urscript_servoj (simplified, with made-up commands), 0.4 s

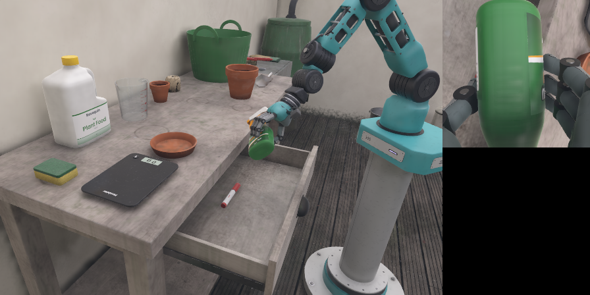R joints 6 38 115 -13 -18 3, 615 6 947, 70 14 -70, 71 -20 68, 45, tips 0 -34 121, 19 26 123, 0 26 123, -19 25 123. Camera 1063 767 1361, -34 -82 -46, -93 36 3
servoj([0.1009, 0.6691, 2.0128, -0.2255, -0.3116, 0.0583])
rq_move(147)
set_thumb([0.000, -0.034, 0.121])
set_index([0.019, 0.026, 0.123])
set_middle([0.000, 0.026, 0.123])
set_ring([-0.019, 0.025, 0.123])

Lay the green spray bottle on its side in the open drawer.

servoj([0.1035, 0.7855, 2.0406, -0.3401, -0.4161, 0.1340])
rq_move(183)
set_thumb([0.000, -0.004, 0.113])
set_index([0.019, 0.010, 0.119])
set_middle([0.000, 0.011, 0.119])
set_ring([-0.019, 0.009, 0.119])
